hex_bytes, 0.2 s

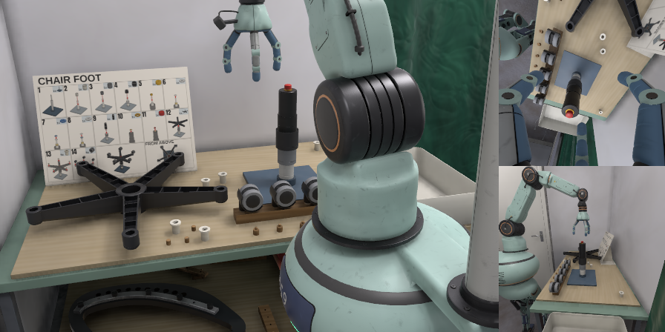R 6 242 1134, 1 100 0, -8 0 100, 122, tips 0 -71 147, 59 34 147, -59 34 147. Base. Camera 581, -1 40 92, 100 2 0

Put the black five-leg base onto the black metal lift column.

9DA7AA9518008098D04978008B081E71C77880E8E577880E800800800
